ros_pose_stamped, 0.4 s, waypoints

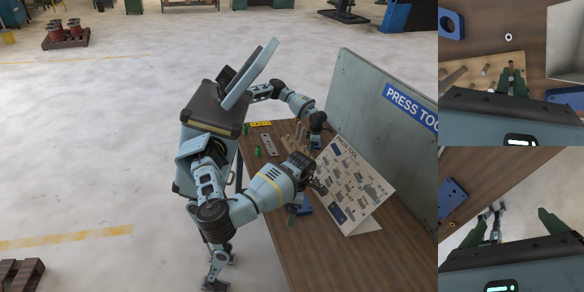R 345 -350 318, 0 1 -100, 0 -100 -1, 110. L 476 342 94, 1 0 -100, 2 -100 0, 10. Base. Camera 250 -1042 1087, -18 78 -60, 97 23 0
right_pose: {position: {x: 0.3447, y: -0.3497, z: 0.3183}, orientation: {x: -1.000, y: 0.000, z: -0.002, w: 0.003}}
right_gripper: {position: 0.1100}
left_pose: {position: {x: 0.4760, y: 0.3418, z: 0.0939}, orientation: {x: 1.000, y: 0.008, z: 0.006, w: 0.001}}
left_gripper: {position: 0.0104}
base: {forward: 0.0000, left: 0.0000, turn_left: 0.000}

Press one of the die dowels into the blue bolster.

right_pose: {position: {x: 0.3447, y: -0.3500, z: 0.3184}, orientation: {x: -1.000, y: 0.000, z: -0.002, w: 0.003}}
left_pose: {position: {x: 0.4608, y: 0.2593, z: 0.1272}, orientation: {x: 0.999, y: 0.050, z: 0.000, w: 0.001}}
left_gripper: {position: 0.0002}
base: {forward: -0.0002, left: 0.0000, turn_left: 0.000}
